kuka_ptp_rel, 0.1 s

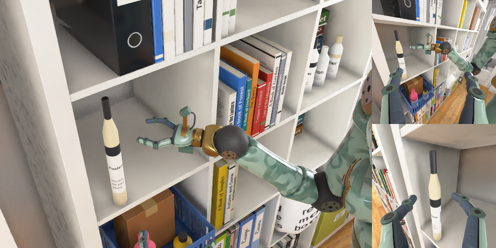R joints 7 3 -4 122 -13 -39 103, 467 -171 233, 100 -8 0, -8 -100 1, 49, tips 0 -30 96, 0 30 97. L joints 24 28 -3 102 -66 85 -146, 362 97 259, -3 -100 -7, -100 3 0, 83, tips 0 50 96, 0 -49 97. Torso joints 692. Camera 303 435 740, 11 -78 -62, -99 -13 0

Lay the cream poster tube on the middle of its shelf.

R: PTP_REL {A1 0.49, A2 0.30, A3 -0.17, A4 0.25, A5 0.03, A6 -0.73, A7 0.22}
R: GRIP(49.3)
L: PTP_REL {A1 0.46, A2 0.69, A3 -0.56, A4 0.30, A5 0.58, A6 -0.73, A7 0.37}
SET_torso({t1 -10.4})
